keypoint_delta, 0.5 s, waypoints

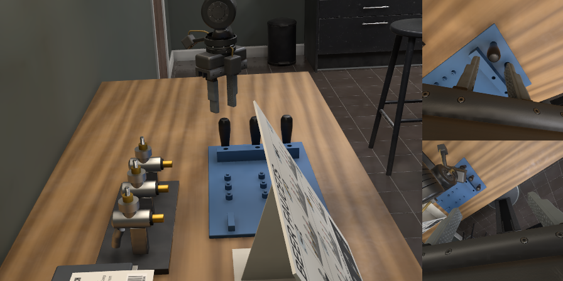R 98 41 1326, 0 100 0, 36 0 93, 110. L 6 430 1184, 0 100 0, 74 0 68, 42. Camera 552, -2 40 92, 100 5 0

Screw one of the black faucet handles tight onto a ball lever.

R500500500 L500569502499500500499500500
